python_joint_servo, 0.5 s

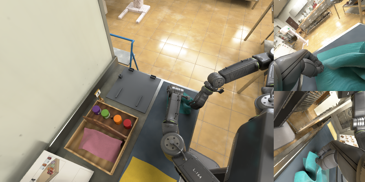R joints 54 98 -84 138 103 -35 -80, 304 -257 52, 31 2 -95, -10 100 -1, 0, tips 14 39 101, 17 50 105, 3 46 104, -11 43 102, -23 45 92. L joints 69 -19 -92 56 65 -47 9, 450 -289 18, 0 0 -100, -35 94 0, 0, tips 12 -39 103, 18 -44 105, 3 -40 105, -11 -38 102, -23 -40 92. Torso joints 758. Base. Camera 391 239 857, 29 -44 -85, -86 -51 -3
right.servo_j([0.950, 1.713, -1.472, 2.407, 1.800, -0.610, -1.392])
right.gripper.move(0.000)
right.move_thumb(0.014, 0.039, 0.101)
right.move_index(0.017, 0.050, 0.105)
right.move_middle(0.003, 0.046, 0.104)
right.move_ring(-0.011, 0.043, 0.102)
right.move_little(-0.023, 0.045, 0.092)
left.servo_j([1.212, -0.331, -1.600, 0.983, 1.139, -0.816, 0.163])
left.gripper.move(0.000)
left.move_thumb(0.012, -0.039, 0.103)
left.move_index(0.018, -0.044, 0.105)
left.move_middle(0.003, -0.040, 0.105)
left.move_ring(-0.011, -0.038, 0.102)
left.move_little(-0.023, -0.040, 0.092)
torso.move(0.758)
base.move(0.000, 0.000, 0.000)

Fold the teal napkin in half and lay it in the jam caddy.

right.servo_j([0.953, 1.719, -1.466, 2.414, 1.803, -0.615, -1.388])
right.move_thumb(0.014, 0.047, 0.098)
right.move_index(0.017, 0.040, 0.102)
right.move_middle(0.003, 0.044, 0.103)
right.move_ring(-0.011, 0.044, 0.102)
left.servo_j([1.223, -0.332, -1.609, 0.984, 1.150, -0.812, 0.168])
left.move_thumb(0.015, -0.053, 0.097)
left.move_index(0.017, -0.034, 0.101)
left.move_middle(0.004, -0.035, 0.103)
torso.move(0.774)
